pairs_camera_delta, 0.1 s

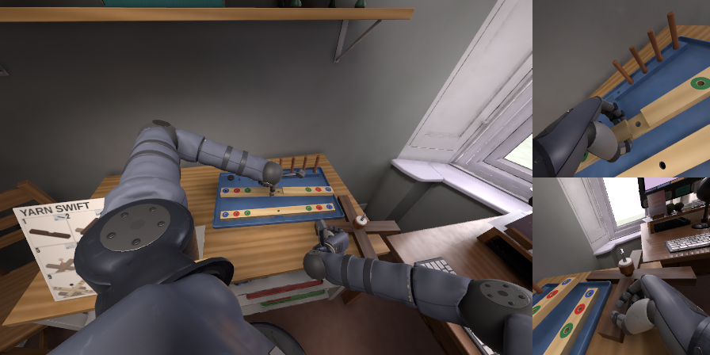R 238 195 674, -1 -12 99, 100 -3 1, 1, tips 19 34 124, 17 56 124, 6 44 73, -10 41 65, -21 39 58. L 20 56 751, 0 72 69, 9 69 -72, 30, tips 15 -25 124, 24 -69 126, 5 -70 125, -10 -42 56, -22 -41 51. Base. Head 46 44. Camera 639, 0 -72 -69

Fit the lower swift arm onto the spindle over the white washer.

R: position x=-1 y=+9 z=+7 rotation rx=-1.2 ry=-0.6 rz=+0.3 grip=+5 thumb thumb_x=-3 thumb_y=-2 thumb_z=+1 index index_x=-2 index_y=+5 index_z=+2 middle middle_x=+0 middle_y=+0 middle_z=+0 ring ring_x=+0 ring_y=+0 ring_z=+0 little little_x=+1 little_y=+0 little_z=+0 | L: position x=+24 y=-7 z=-19 rotation rx=-0.1 ry=+0.1 rz=+0.0 grip=-15 thumb thumb_x=+4 thumb_y=-36 thumb_z=-14 index index_x=-3 index_y=+21 index_z=-6 middle middle_x=+0 middle_y=+18 middle_z=-7 ring ring_x=+0 ring_y=+0 ring_z=+0 little little_x=+1 little_y=+1 little_z=+1 | base forward=+0 left=+0 turn_left=+0.0
